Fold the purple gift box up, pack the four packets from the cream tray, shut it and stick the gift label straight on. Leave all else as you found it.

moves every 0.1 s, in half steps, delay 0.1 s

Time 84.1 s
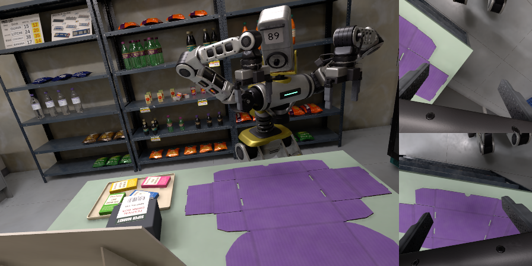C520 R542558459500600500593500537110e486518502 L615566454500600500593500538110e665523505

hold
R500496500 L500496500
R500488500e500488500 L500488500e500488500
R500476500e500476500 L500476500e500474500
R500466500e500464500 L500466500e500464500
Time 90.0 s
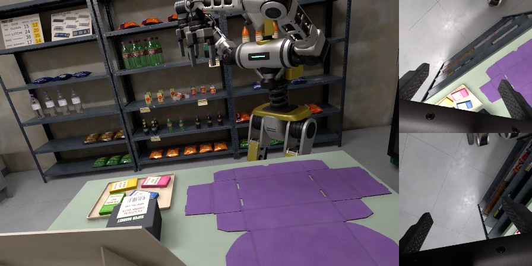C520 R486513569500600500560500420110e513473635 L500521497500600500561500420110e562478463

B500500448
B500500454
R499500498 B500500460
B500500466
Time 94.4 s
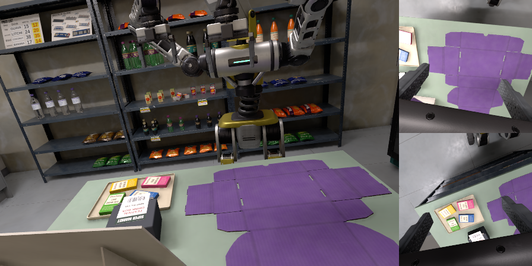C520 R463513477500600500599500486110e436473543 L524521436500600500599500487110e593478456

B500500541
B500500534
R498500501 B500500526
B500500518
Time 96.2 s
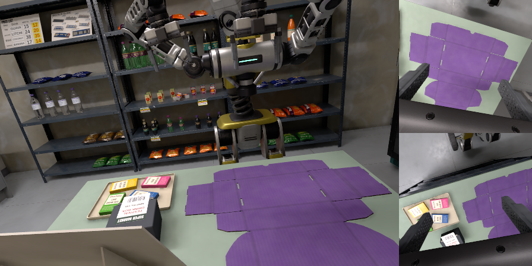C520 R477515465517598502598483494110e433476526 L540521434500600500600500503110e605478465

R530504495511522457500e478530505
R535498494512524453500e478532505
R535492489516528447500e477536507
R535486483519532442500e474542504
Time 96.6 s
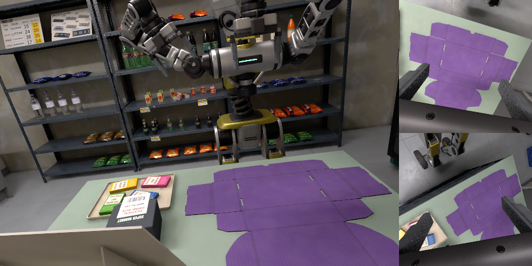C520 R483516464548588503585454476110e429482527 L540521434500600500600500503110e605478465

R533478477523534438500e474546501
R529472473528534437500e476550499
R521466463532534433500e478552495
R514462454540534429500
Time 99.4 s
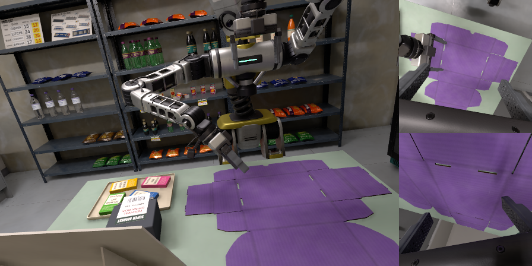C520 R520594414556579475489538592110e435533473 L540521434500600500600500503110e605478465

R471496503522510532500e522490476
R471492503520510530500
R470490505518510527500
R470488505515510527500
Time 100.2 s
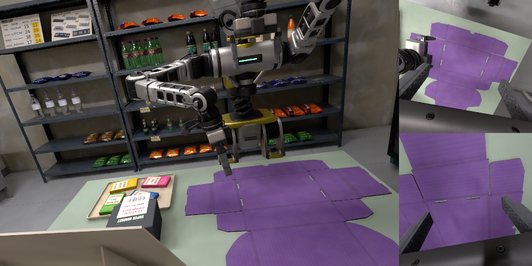C520 R507590416515599494494507600110e443527464 L540521434500600500600500503110e605477464

R484486503506508516500
R486486502505506512500
R488490502505504509500
R493492501504502507500
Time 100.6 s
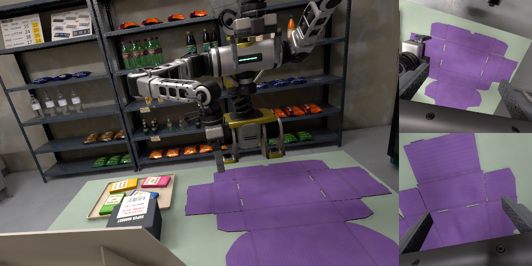C520 R504587417503600499500501600110e445525462 L540521434500600500600500503110e605477464

R497496500
hold
hold
hold
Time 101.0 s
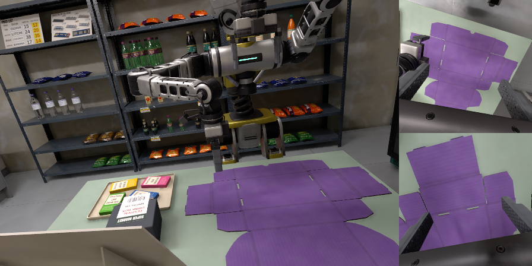C520 R503586417500600500501500600110e446524461 L540521434500600500600500503110e605477464

L523542491500500500460
L547586481500502500460
L556604476500502500473
L556600476500502500500e552538487
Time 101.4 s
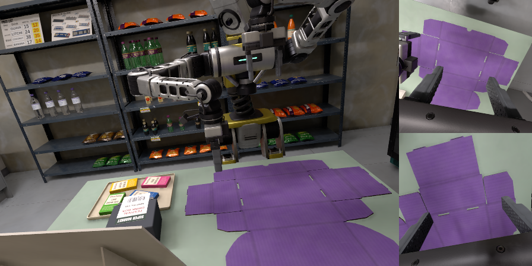C520 R503586417500600500501500600110e446524461 L547533431500600500600500502070e611481462

L554598477e549538490
L554598477500502500500e546544490
L554600477e542546491
L554600477500502500500e538548492
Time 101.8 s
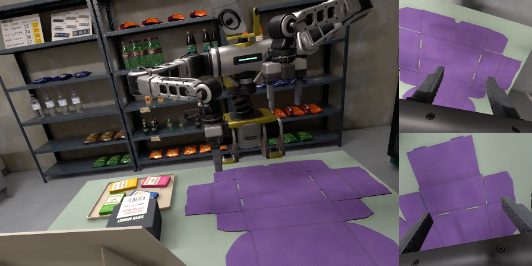C520 R503586417500600500501500600110e446524461 L559555426500600500600500501066e622490459

L553598479e535548494
L554598477e530548495
L554598477500502500500e529552497
L554600477e524552498
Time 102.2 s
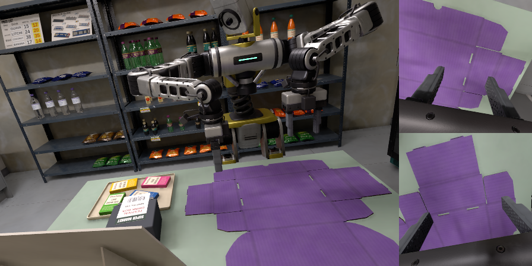C520 R503586417500600500501500600110e446524461 L570575422500600500600500500066e629501458

L554600477e520550499
L550590479499502498500
L531556487
L510518497
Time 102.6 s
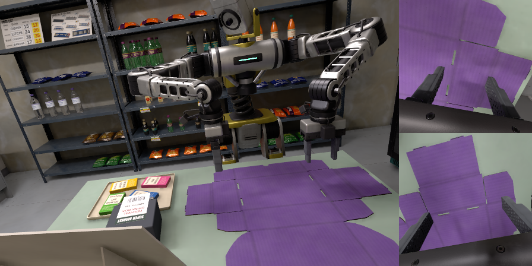C520 R503586417500600500501500600110e446524461 L582598416500600500600500499066e634513457

hold
hold
hold
hold
R503520500500500500460 L503508500
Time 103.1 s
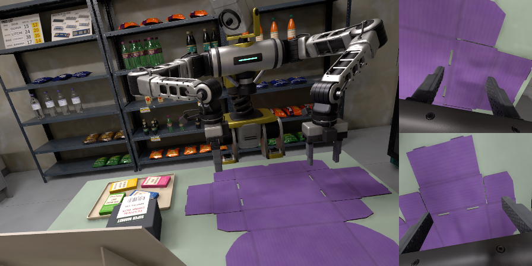C520 R503586417500600500501500600110e446524461 L583598416500600500600500499066e634514457

R506542500500500500460 L506518500
R508566501500500500473 L508530501
R511580501 L510536499
R510580502 L510536499
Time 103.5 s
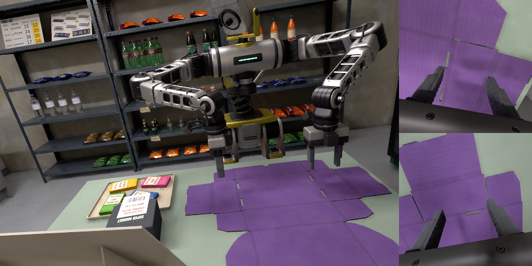C520 R504597417500600500501500600067e447528460 L584603416500600500600500499066e634516457

R508568501 L508532501
R506550500 L506528500
R503532500e506506498 L501526502
R500524500 L498524501
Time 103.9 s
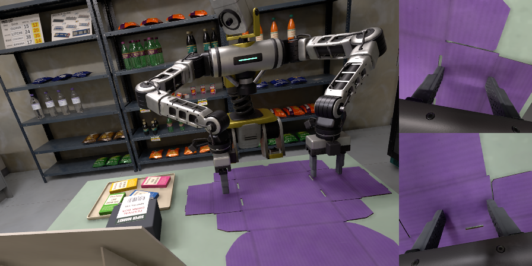C520 R506610418500600500501500600067e450535460 L586610416500600500600500499066e634520457

R498522501 L498522501
R498518513 L502518512e502500499
R498518528 L499518527
R493518556501500502500 L494518555503500500500
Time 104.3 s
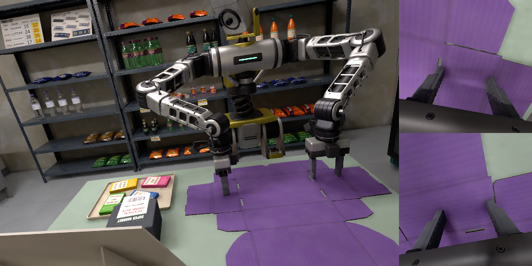C520 R506612418501600500501500600065e451535459 L585612417500600498600500499066e634521456

R486518580 L489518580
R476518586 L481518589
R469518581 L475518579e500496500
R472518563 L476518565
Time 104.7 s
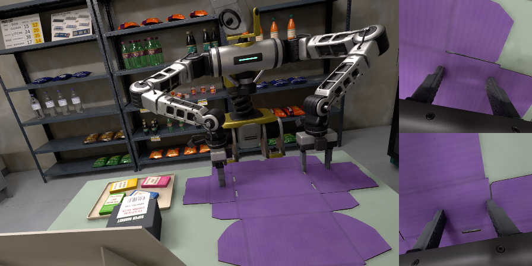C520 R503612432501600499501501600065e444535464 L582612431500600498600500498066e637519458

R478518545 L484518543
R485518526 L492518531
hold
hold
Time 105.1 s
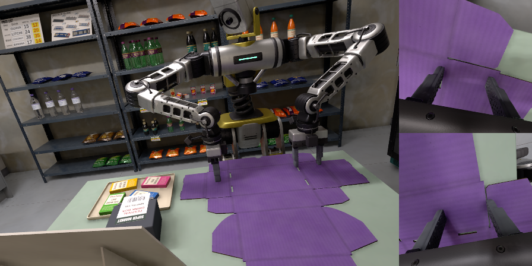C520 R501612439501600500501500600065e439534469 L580612437500600498600500498066e637517458

R492488509 L499488511
R491462511501504502500 L496460511
R498460510499528498500 L482458491
R500484518502552499500 L472482482
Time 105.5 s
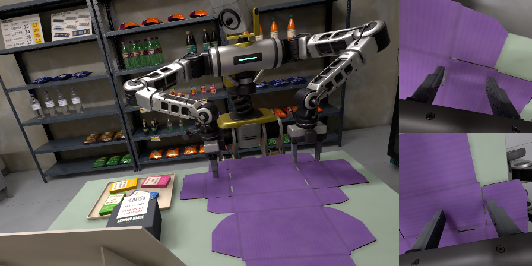C520 R499607440501600500506500600067e437533470 L579606438500600500600500498066e638516459

R501500520502562499500 L464496476500502500500
R501502520502564499500 L464496476
R503500521503564497500e494502508 L464496476500502500500
R503502521503564497500e492500509 L464496476500502500500e463500487
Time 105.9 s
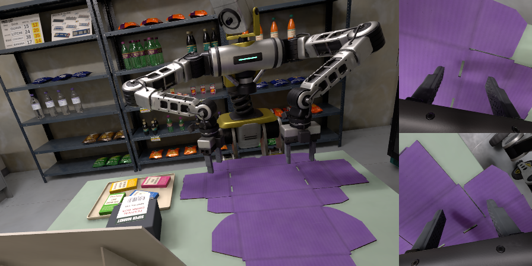C520 R500606444502600501545498589067e435534473 L572605434500600500600500498066e632516456

R503502521502564499500e491504511 L464498476500502500500e461500486
R501502523502566499500e490508513 L464496476500502500500
R501502520503566497500e490506513 L463500479
R501502520502564496500 L463506479
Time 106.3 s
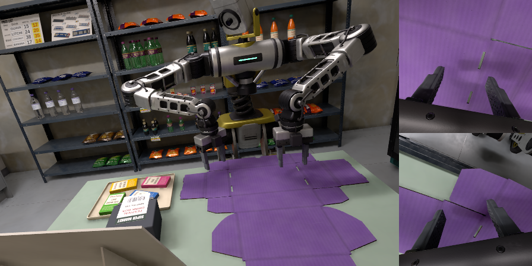C520 R500606450504600501585496552067e433534475 L563604428500600500600500496066e623516453

R503502521503564497500 L468516480
R501502520503562497500 L470522483
R500500516502550499500 L477520488498502501500
R500500513502536499500 L484518493
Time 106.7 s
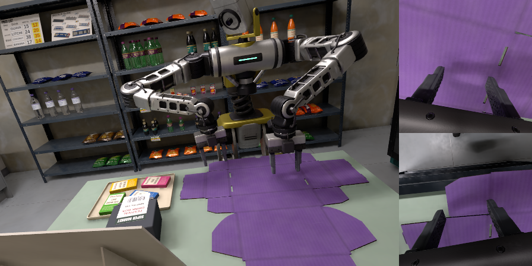C520 R501607454507600500599493508067e431536478 L556608424500600500600500496066e615520451

R501502507500520500500 L492520496
L497524500
R502500499 L500526500
L500526500
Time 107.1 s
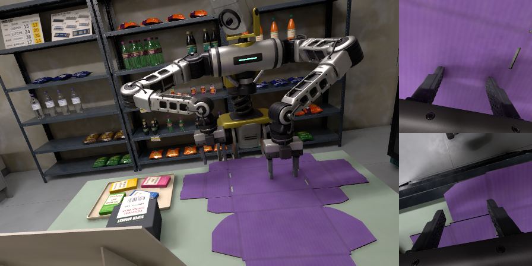C520 R501607455507600499600493495067e431537480 L554612424500600500600500495066e613523450

L501528502
hold
hold
hold
hold
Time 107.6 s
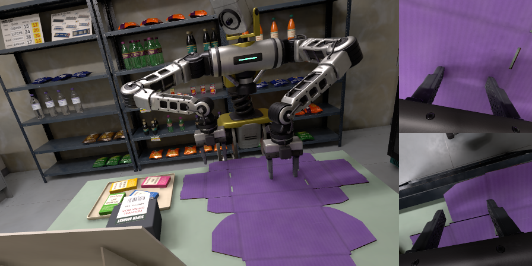C520 R501607455507600499600493495067e431537479 L554612424500600499600500495066e613524450

hold
R499500496
R498502494
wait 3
R500512497
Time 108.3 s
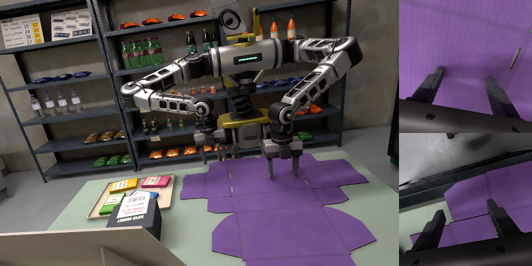C520 R501607455507600499600493495067e431537479 L554612424500600499600500495066e613524450

R502524499
R500528500
R502526499
R510516497
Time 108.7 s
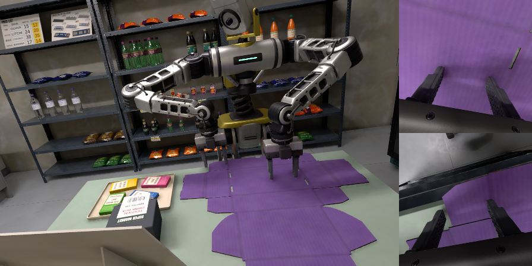C520 R501611455507600499600493495067e431538479 L554612424500600499600500495066e613524450

R519504497
R520494496
R516484497e501488492
R517474496 L500528500
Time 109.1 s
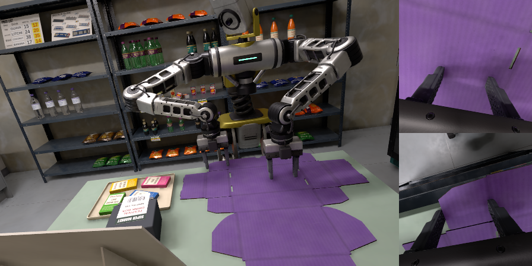C520 R502612455505600500600495495069e433540477 L554612423500600499600500495066e613524450

R520470496500500494500
R527464495499498490500
R533460496500498484500
R546458495499498480500
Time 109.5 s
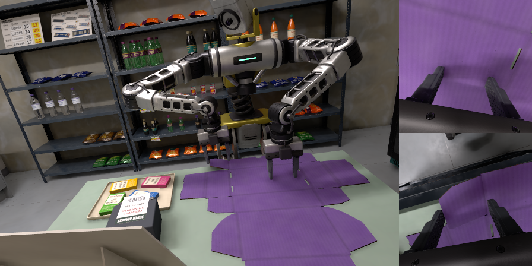C520 R504605455506600500600494495069e433537476 L554612423500600499600500495066e613524450

R554458493499500477500
R573466493499498474506
R583480493498498470500
R589506493498498467500
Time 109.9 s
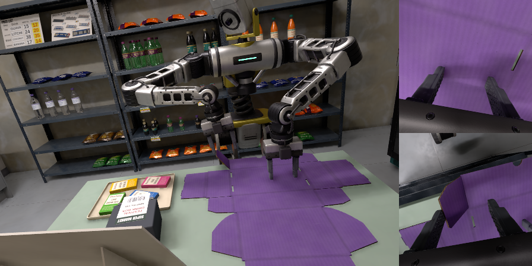C520 R513594455516599499599484494069e435534473 L554612423500600499600500495066e612524450

R581530494500498469510
R566554494499498472500
R546566495501500476504
R537548497500500482500e510528502
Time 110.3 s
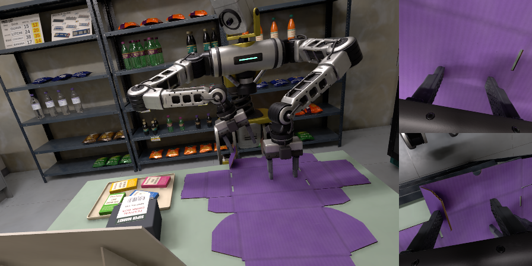C520 R530597454534594498594466496077e440540469 L554612423500600499600500495066e612524450

R524542498
R513528497499500496500
R499504496500500500500
R468464490501500510500
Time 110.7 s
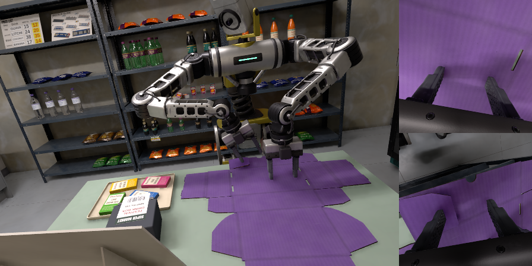C520 R535605454542591498591458496067e442546469 L554612423500600499600500495066e612524450

R438436482500500518500
R418446459501500526500
R413474435503500529500
R422500414503500529500
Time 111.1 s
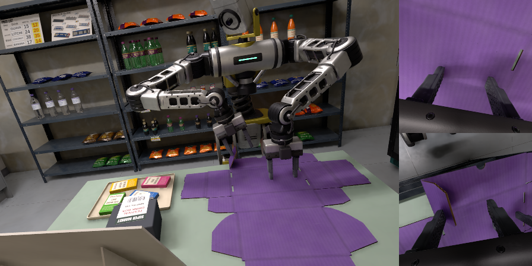C520 R523595450530595498595470496067e438537471 L554612423500600499600500495066e612524450

R434520404501500526500
R443530399501500523500e526492472
R449534394501500517500
R459534393501500510500
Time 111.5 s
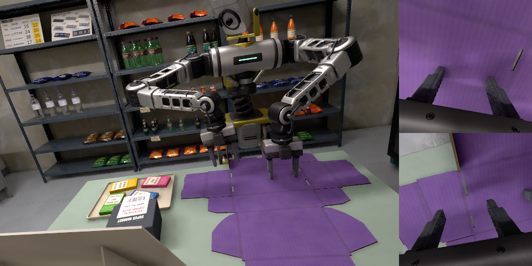C520 R508598430511599499599489495067e441534467 L554612423500600499600500495066e612524450

R466536392
R471536388
R474538396
R485540436
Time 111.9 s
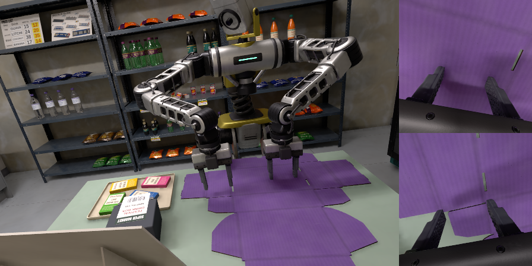C520 R500605407507600500600493495067e450537460 L554612423500600499600500495066e612524450

R499540477
R510528494
R520512496e513496491
R517508496e507496496
